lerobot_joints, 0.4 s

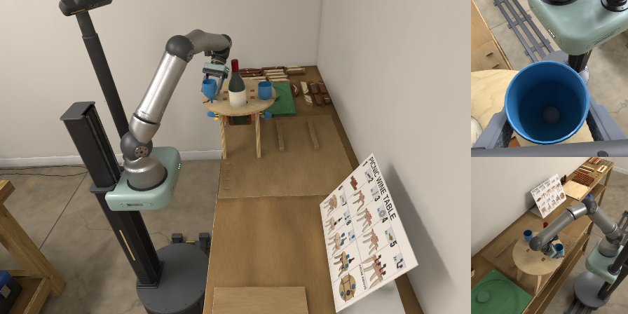R joints -36 36 34 80 -14 110 9, 284 361 305, -30 -58 -76, -89 46 1, 67. Torso joints 576. Base. Camera 501 -913 929, -8 78 -62, 100 4 -8
{"j1.pos": -35.8, "j2.pos": 36.1, "j3.pos": 34.0, "j4.pos": 80.4, "j5.pos": -14.0, "j6.pos": 110.1, "j7.pos": 8.7, "grip.pos": 61, "t1.pos": 576.2, "forward.pos": 0.0, "left.pos": 0.0, "turn_left.pos": 0.0}

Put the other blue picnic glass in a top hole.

{"j1.pos": -35.9, "j2.pos": 37.8, "j3.pos": 33.4, "j4.pos": 81.3, "j5.pos": -14.9, "j6.pos": 107.7, "j7.pos": 8.7, "grip.pos": 59, "t1.pos": 576.2, "forward.pos": 0.0, "left.pos": 0.0, "turn_left.pos": 0.0}
